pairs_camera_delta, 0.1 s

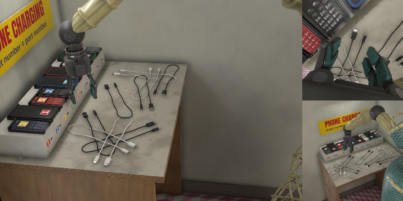R -244 -20 1396, 8 89 45, 92 -24 30, 64. Base. Camera 802, -4 -85 -52

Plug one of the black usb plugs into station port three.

position x=+3 y=+30 z=+18 rotation rx=-0.1 ry=+0.0 rz=+0.1 grip=-32 | base forward=+0 left=+0 turn_left=+0.0
